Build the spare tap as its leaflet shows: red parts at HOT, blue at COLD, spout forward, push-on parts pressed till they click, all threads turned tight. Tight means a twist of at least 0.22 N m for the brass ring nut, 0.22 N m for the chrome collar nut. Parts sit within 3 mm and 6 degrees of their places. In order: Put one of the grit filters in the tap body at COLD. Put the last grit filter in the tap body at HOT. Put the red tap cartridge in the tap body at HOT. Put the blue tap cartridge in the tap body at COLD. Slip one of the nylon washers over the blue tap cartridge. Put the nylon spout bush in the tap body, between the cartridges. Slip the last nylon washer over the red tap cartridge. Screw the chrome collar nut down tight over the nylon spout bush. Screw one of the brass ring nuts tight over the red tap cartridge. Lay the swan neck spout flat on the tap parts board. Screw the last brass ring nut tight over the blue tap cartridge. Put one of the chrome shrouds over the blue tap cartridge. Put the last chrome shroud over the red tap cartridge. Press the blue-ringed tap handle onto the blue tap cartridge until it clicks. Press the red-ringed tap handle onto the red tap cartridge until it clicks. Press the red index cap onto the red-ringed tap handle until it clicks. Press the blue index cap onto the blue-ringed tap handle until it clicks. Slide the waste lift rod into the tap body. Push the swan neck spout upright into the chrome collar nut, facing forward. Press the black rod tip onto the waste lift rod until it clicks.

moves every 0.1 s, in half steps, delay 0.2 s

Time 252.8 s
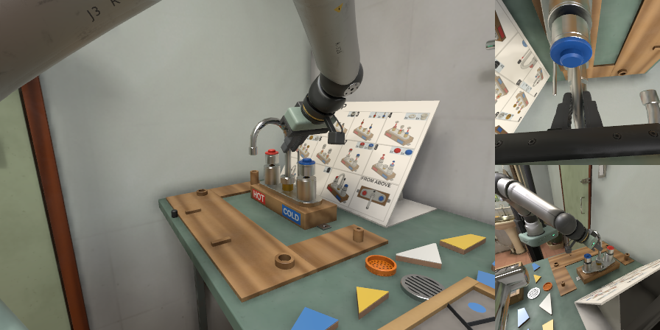C513 R524532424466569564412500453015e502459314

R500532500
R499538502
R499544502
R498546499
hold
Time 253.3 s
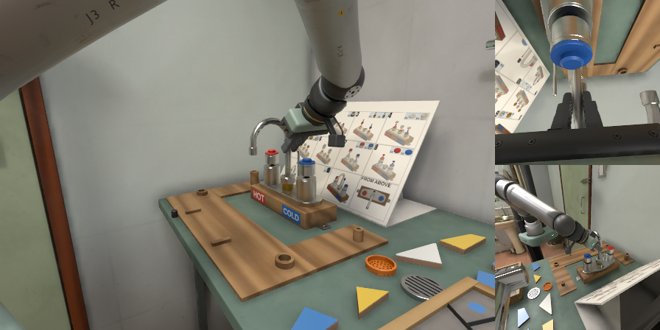C513 R523533424466567566412500453015e503460313

R501542498
hold
R501540498
R501530498
R501518498
R501506498
R501496498
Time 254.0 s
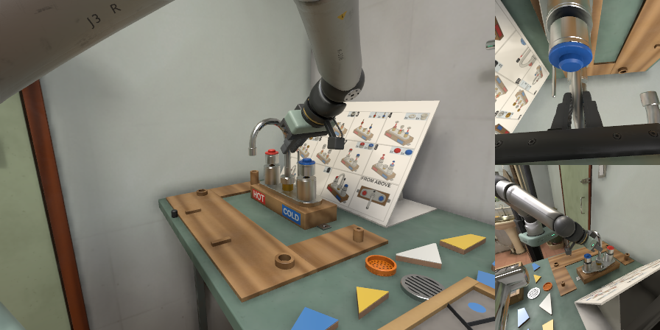C513 R523533424465567566412500453015e503461312

R501494498
hold
hold
R501496498
R501500498500500500510
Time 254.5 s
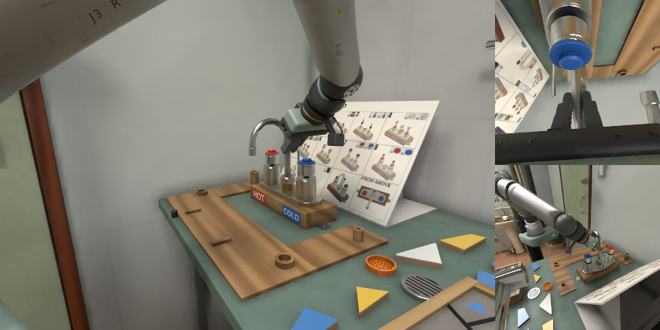C513 R523533424466569564412500453015e502459313

hold
hold
R500502500
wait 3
R505488487
R509474473
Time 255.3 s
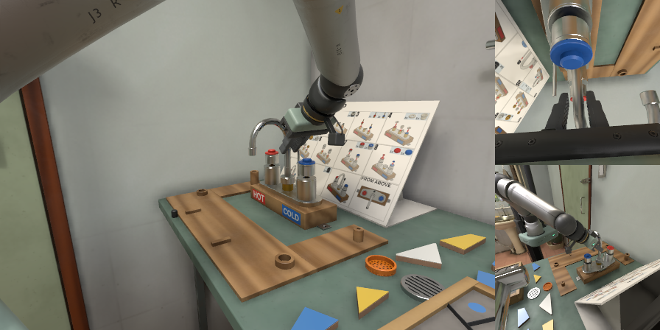C513 R524533424466569564412500453025e502459314

R500466456
R486468445497502501500
R462482446482510510500
R440500456466520522505
R430510466455526525500
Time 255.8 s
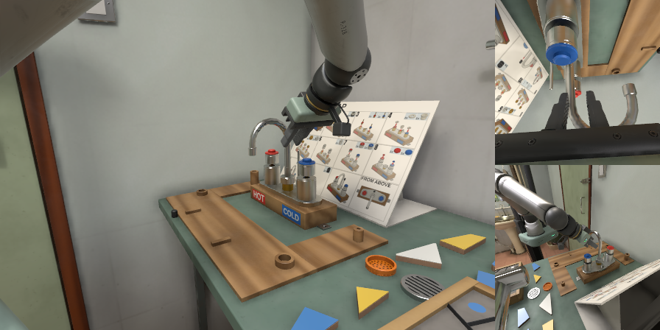C513 R522526413466570563411497455025e497449305

R431512467452530523500
R429512470449532519500
R425516474449534516500
R418520478448536509500
R413522482450538503500
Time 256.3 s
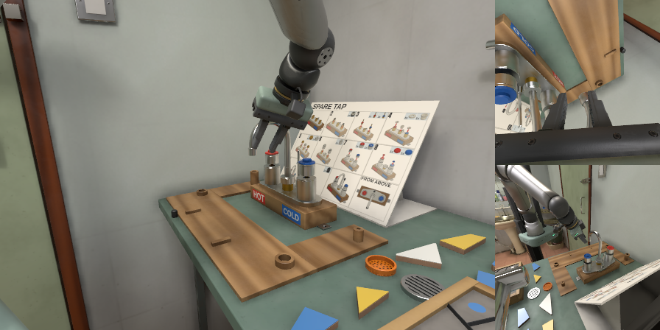C513 R505528405464584541407467485030e484438312

R408524488454540496500
R408528495458542492500
R409532505463542488500
R412536516471540483500
R414542524477540480500
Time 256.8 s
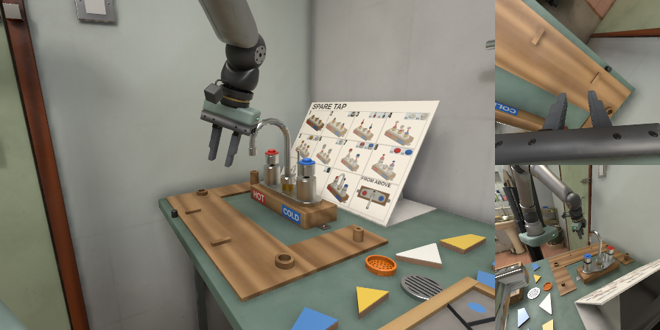C513 R480534401473595513411470536030e464429324

R421546532485540478500
R431552543493540477500
R440558548499538478500
R455564545504528481500
R469564537505520487500
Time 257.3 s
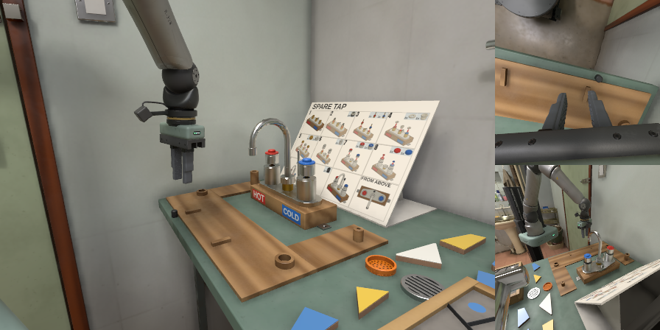C513 R458547408494600501429496571030e448430340

R484550523
R494534510
R499516502
R499504502
hold
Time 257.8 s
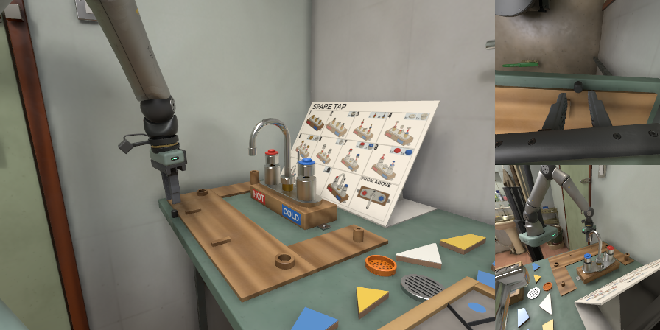C513 R451561417504600503441500581030e440438353

hold
R498518499e509510508
R498534499
R500536500
R500526500
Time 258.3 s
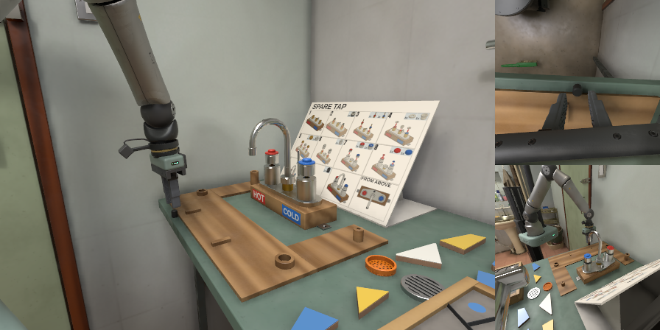C513 R450565417504600503441500581030e441439354

R500514500
hold
R500500500
R500500500500500500478
R500500500
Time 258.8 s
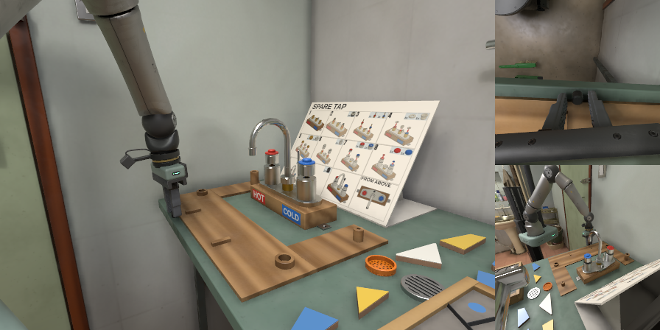C513 R450569417504600503441500581030e442442357

hold
hold
R500494500
R500482500
R500474500
R500476500
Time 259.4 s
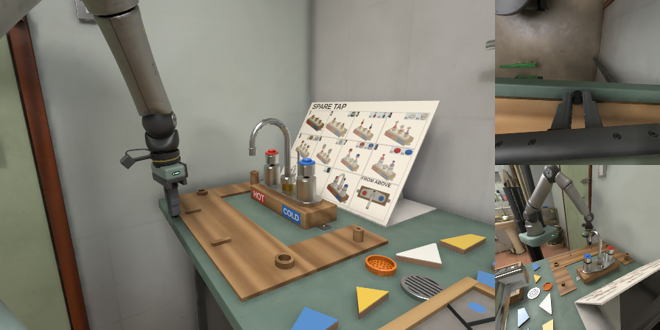C513 R450569417504600503441500581015e442441357

R500484500
hold
hold
hold
R504476500
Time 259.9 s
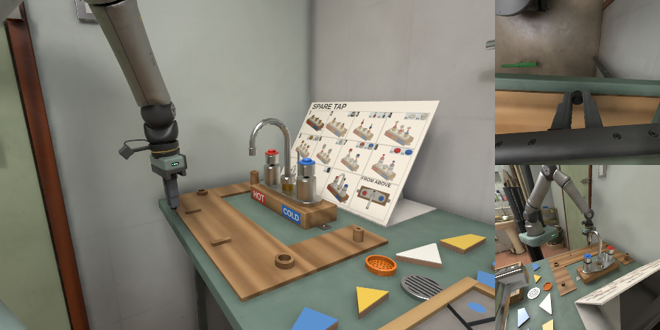C513 R450564417504600503441500581015e441439354

R511448502500502500500
R526424503500508500500
R543410506500514500500
R558408508500516500500
R567416509500518500500
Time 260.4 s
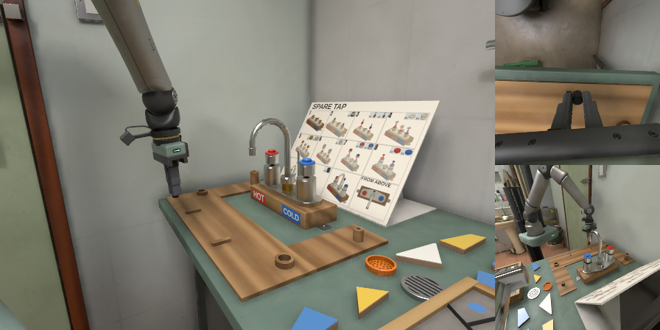C513 R455551418505600503445500583015e442433347

R575424511500520500500
R579428511500520500500
R583432512500520500500
R585436513500520500500
R590442513500520500500
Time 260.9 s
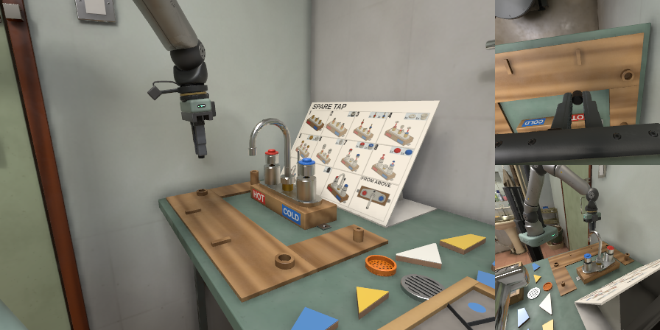C513 R472530420505600503459500591015e445430342

R593446515500520500500
R596452514500520500500
R599458514500520500500
R600466515500518500500
R603478514501518498500
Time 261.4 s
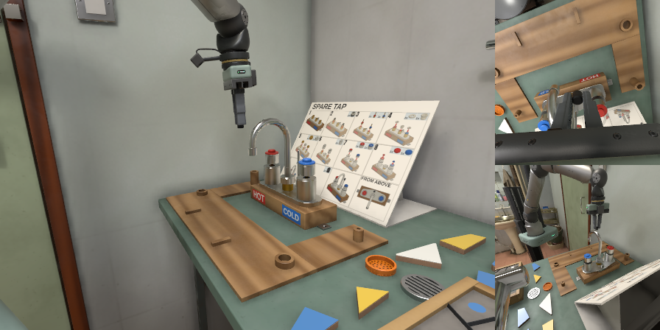C513 R498514424505600501478500597015e454435345

R603502514501520498500
R596528514500520500500
R572556512500514500500
R543574506501510498500
R519560504
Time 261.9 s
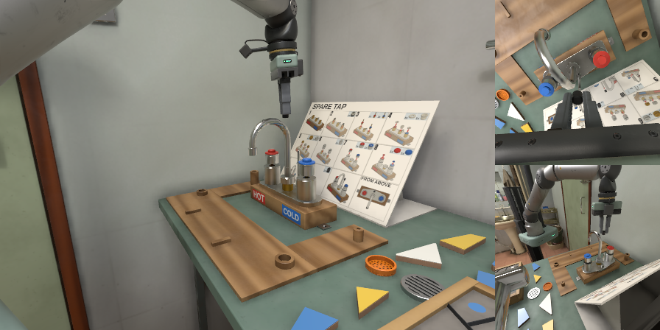C513 R528513428505600500498500600015e471457356

R508540502
R502520501
hold
hold
hold
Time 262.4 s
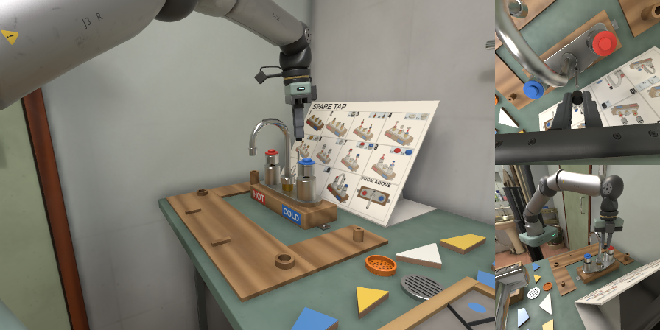C513 R532525428505600500501500600015e473460357

hold
hold
R500498500
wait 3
R498508499
R498518499
R498524499
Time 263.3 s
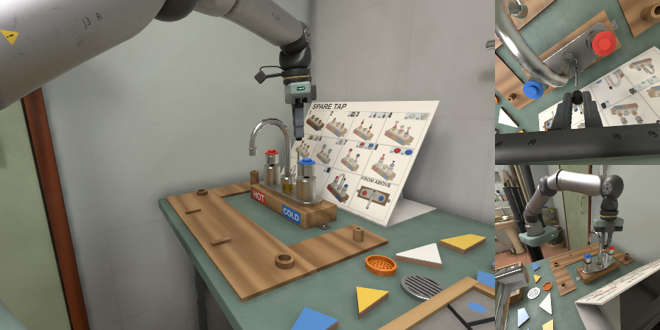C513 R532525428505600500501499600015e473460357

R500526500
R500522500
R501518498
R500512500
R500510500
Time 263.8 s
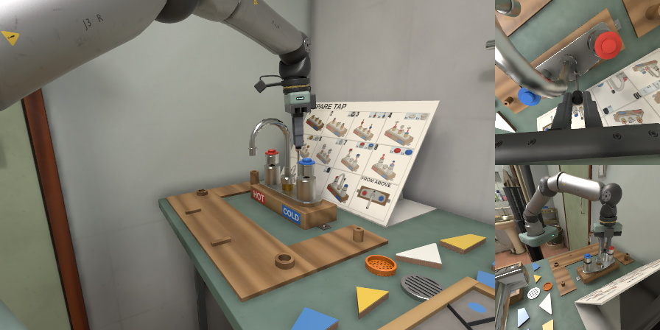C513 R531531428505600500501500600015e473460357

R500512500
hold
hold
R500516500
R500524500
R500528500
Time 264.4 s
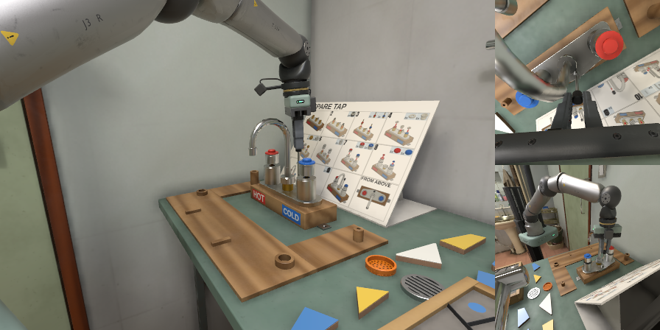C513 R531532428506600501501499600015e473460357

R498532499
R498532499
hold
hold
R500518500
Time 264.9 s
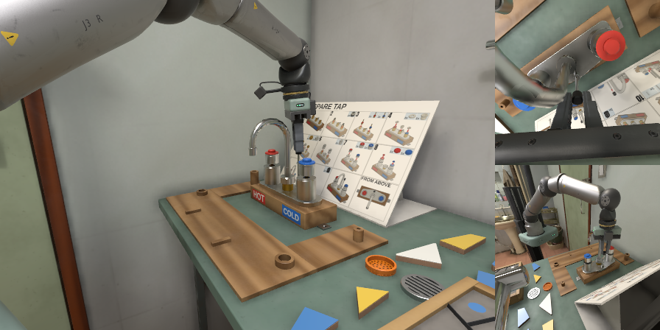C513 R531534428506600501501499600015e473461357

R500512500
R500504500
R498500499
R500498500
R500498500
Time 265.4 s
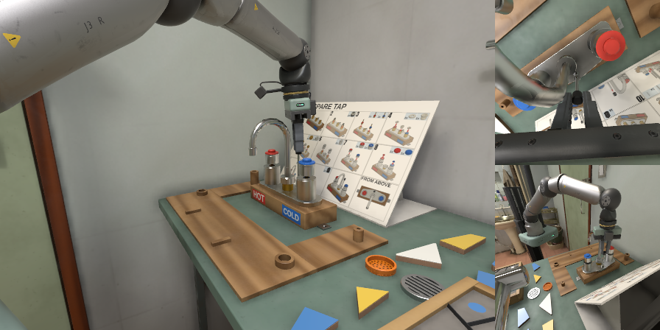C513 R531534428506600501501499600015e473461358

hold
hold
R500500500500500500510
hold
hold
hold
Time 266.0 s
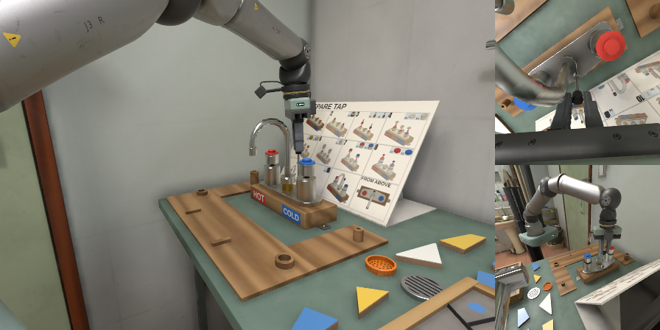C513 R531534428505600500501499600025e473461358

hold
hold
hold
hold
hold
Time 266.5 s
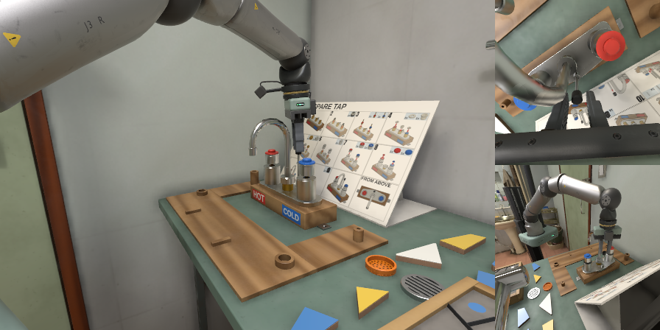C513 R531534428505600500501499600025e473461358

R500478500
R498454499
R493426492
R486408485
R480398479
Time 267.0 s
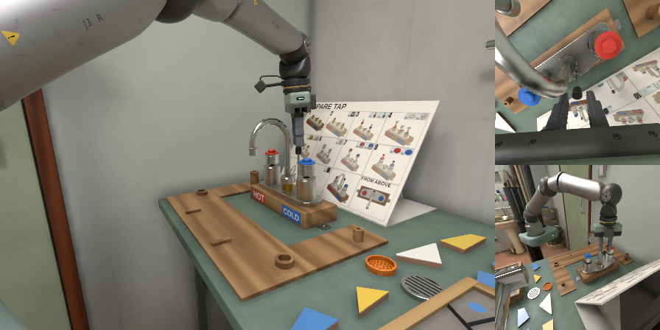C513 R531529428505600501501499600025e473460357

R477400475
R477406475
R479416476499500502540
R485440482499500502540
R490464489500500500528
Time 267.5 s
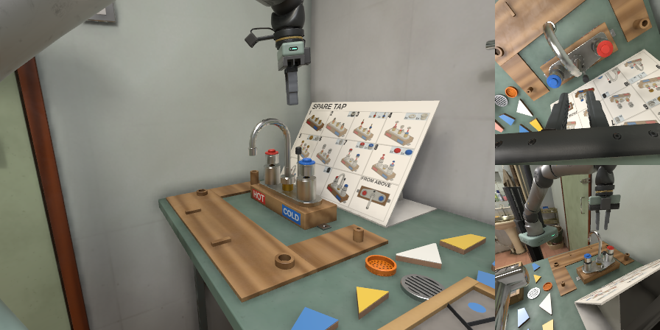C513 R525500422505600501501499600027e467446350

R496484495
R498496499
hold
hold
R500500500
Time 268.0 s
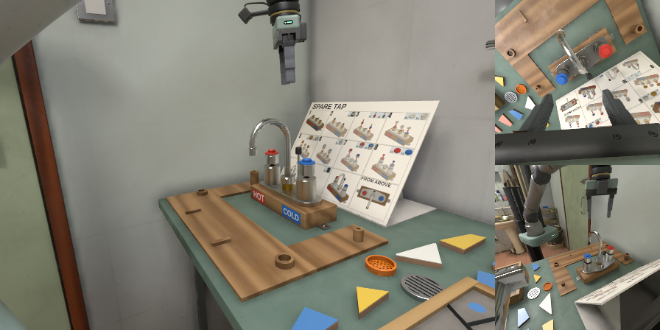C513 R524493420505600501501499600070e465444348

hold
hold
hold
hold
hold
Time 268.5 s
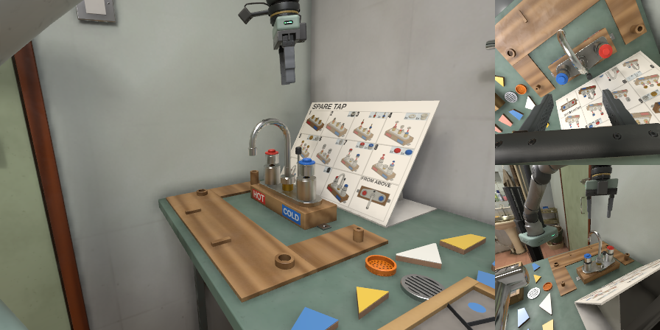C513 R524493420505600501501499600070e465445348

hold
hold
hold
hold
hold
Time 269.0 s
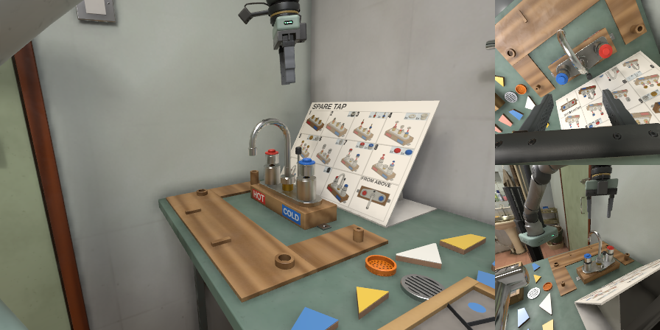C513 R524493420505600501501499600070e465445348

done
